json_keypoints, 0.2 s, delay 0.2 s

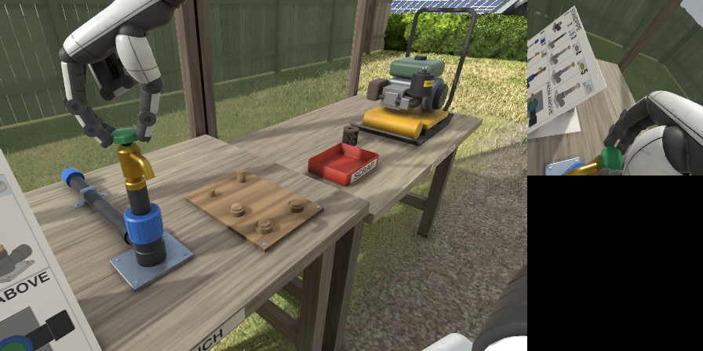R 537 255 260, 0 -1 -100, 38 93 -1, 30, tips 22 41 176, 34 92 178, 8 93 177, -14 61 80, -31 59 72. Base. Camera 41 266 427, 79 -39 -48, -44 -90 0
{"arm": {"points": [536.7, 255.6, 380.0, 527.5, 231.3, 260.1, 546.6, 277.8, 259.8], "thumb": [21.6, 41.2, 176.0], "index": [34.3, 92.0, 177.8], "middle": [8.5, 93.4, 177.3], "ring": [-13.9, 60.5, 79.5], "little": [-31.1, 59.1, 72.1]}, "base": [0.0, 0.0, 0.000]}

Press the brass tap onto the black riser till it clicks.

{"arm": {"points": [537.0, 255.5, 377.2, 530.6, 238.0, 257.4, 544.2, 271.0, 257.1], "thumb": [26.5, 84.2, 158.5], "index": [30.5, 68.5, 169.8], "middle": [7.8, 72.5, 168.4], "ring": [-14.1, 60.8, 79.1], "little": [-30.5, 59.1, 72.1]}, "base": [-0.1, 0.0, 0.000]}
